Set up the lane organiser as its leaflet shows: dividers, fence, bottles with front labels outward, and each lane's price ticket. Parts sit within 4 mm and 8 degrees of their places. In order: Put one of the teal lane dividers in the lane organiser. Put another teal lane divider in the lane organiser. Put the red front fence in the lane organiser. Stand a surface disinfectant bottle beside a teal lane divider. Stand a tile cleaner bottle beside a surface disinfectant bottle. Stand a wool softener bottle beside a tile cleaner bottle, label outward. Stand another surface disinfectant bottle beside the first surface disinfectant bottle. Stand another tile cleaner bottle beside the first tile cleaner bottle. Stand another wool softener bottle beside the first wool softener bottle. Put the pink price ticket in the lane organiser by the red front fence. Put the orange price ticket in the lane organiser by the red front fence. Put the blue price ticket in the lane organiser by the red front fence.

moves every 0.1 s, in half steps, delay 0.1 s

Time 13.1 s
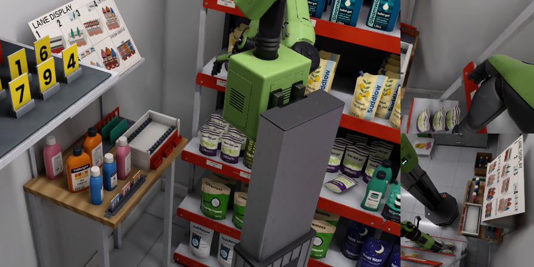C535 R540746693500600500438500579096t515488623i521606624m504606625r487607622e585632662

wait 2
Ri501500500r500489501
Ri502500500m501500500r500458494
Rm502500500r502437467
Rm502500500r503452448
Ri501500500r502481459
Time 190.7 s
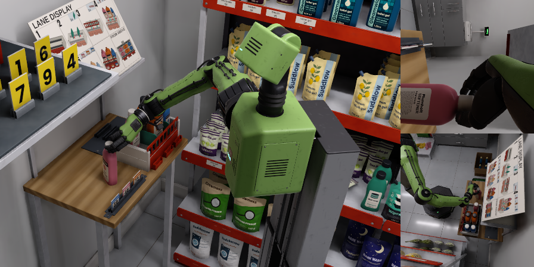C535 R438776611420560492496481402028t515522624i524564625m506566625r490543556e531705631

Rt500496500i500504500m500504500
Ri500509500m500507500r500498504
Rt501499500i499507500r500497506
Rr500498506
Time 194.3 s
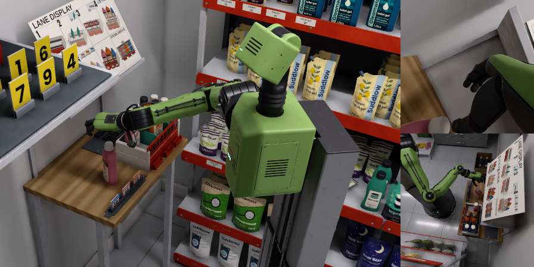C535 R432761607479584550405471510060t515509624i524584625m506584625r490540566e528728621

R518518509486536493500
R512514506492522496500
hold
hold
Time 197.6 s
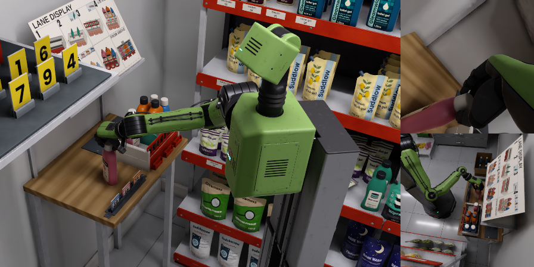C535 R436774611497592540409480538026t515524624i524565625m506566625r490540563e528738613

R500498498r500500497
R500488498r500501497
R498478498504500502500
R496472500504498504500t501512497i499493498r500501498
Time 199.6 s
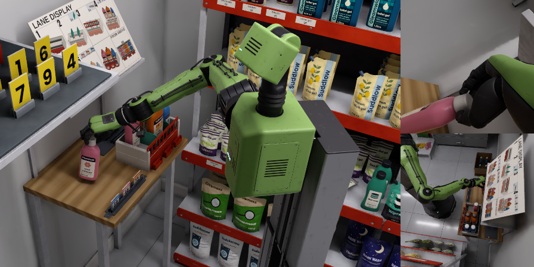C535 R422769609452585522418466454025t515524624i524563626m507565626r490543556e526703631

R508492504500460496500
R512490506498460496500
R516488507498462496500t502518495m499493497
R522486509498462498500
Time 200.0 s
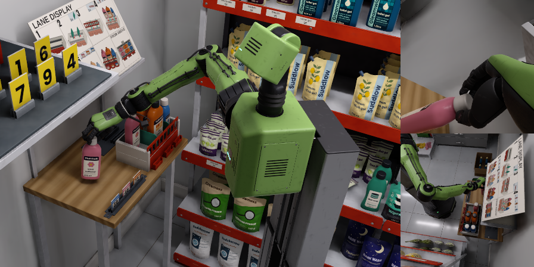C535 R423768609450586510431468435025t515524624i524563626m507565626r490543556e523695632

R526482511496462498500
R531478515494462498500
R535476515494462498500
R541472520494462498500
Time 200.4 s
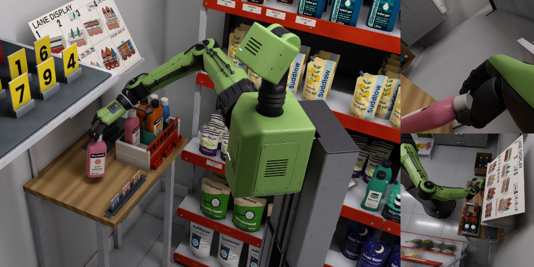C535 R428764611451587492454467418025t515524624i524564626m506565625r490543556e520690632

R545468522494462500500
R551464526492462500500
R557460530492462500500
R561456536494462500500
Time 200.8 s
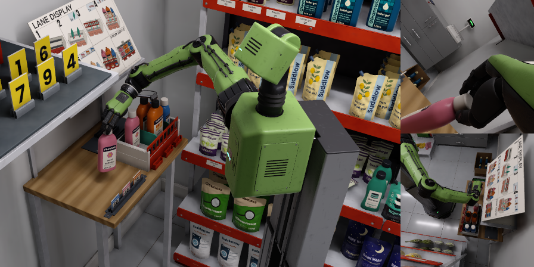C535 R436759615455586477475463410025t515524624i524564626m506565625r490543556e518687632

R562450542496462498500
R564446550500462496500
R566444559504464494500
R562452562508470492500
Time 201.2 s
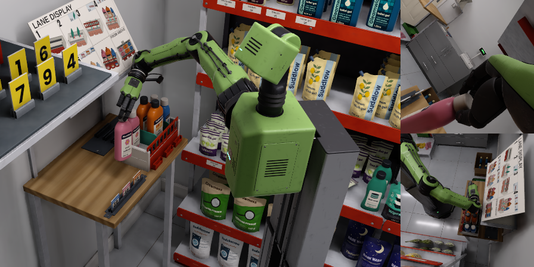C535 R450749625465586462503460408025t515524624i524564626m506565625r490543556e514683631

R554462562510478492500
R540476554512484496500
R526490545514490501500
R517502537514494507500
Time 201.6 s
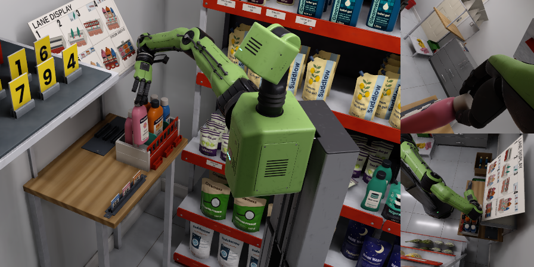C535 R462741638475589463517466407025t515524624i524564626m506565625r490543556e509680629

R509508530514496509500
R503506518510498506500
R502502506
hold
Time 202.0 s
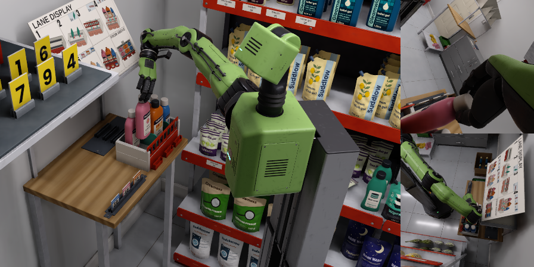C535 R464742644472591470522475406025t515524624i524564626m506565625r490543556e508680629

hold
hold
hold
R500512496i498490497m500494498
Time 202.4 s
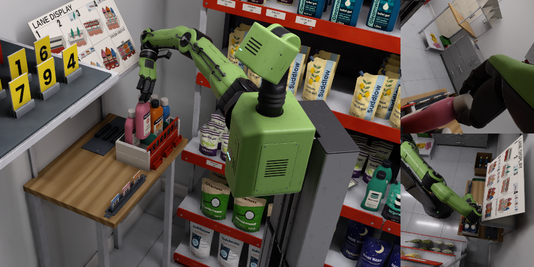C535 R464742644472591470522476406025t515524624i524564626m506565625r490543556e508680629

R502526494502502500500
R504534494502502500500
R504534494504502502500
R504534494504502502500
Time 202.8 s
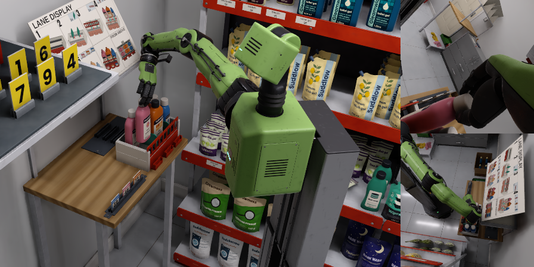C535 R464747644471591471521477405025t515524624i524564626m506565626r490543556e509681629

R504532494504504502500
R502532494504504502500
R502528494
R502516496502502502500
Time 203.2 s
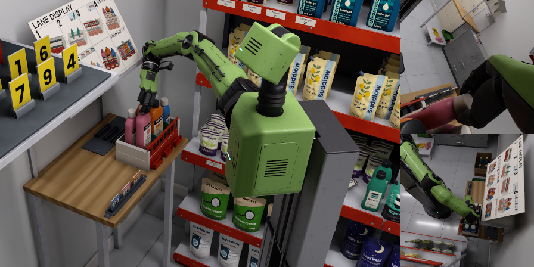C535 R465755643470592474519479404025t515524624i524564626m506565626r490543556e511683630

hold
hold
hold
R502504500
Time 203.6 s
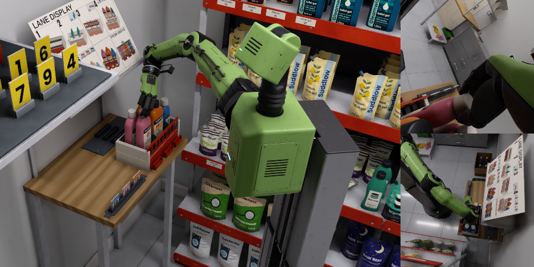C535 R465757642469592475519480404025t515524624i524564626m506565626r490543556e511683630

R502510498502500502500
R504514498502502502500
R502514498502502502500
R502514498502502502500
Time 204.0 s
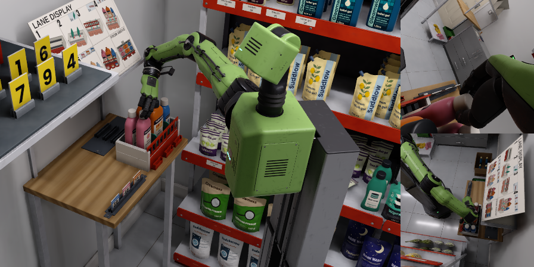C535 R465759642468591476518481404025t515524624i524564626m506565626r490543556e512684630

R502512496
hold
hold
R500502500t501513497i499492497m500496498
